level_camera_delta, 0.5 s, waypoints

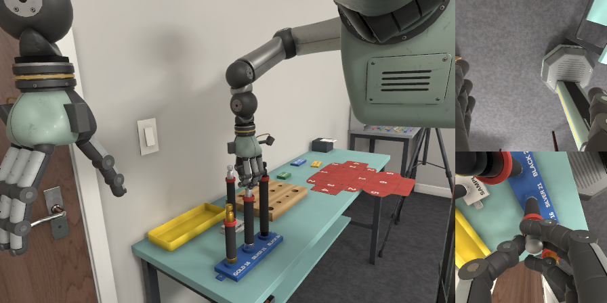R 45 319 829, 2 100 0, 51 0 -86, 13, tips 0 -13 145, 23 -2 139, 0 18 146, -23 -2 139. L -206 156 345, 0 100 0, 48 0 88, 126, tips 0 76 145, 23 -74 147, 0 -74 147, -23 -74 147. Base. Camera 524, -1 26 97, 100 4 0

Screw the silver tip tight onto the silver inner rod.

R500500500500501500504t500498500i500502500m500502500r500502500 L500500500500500499500 B500501500
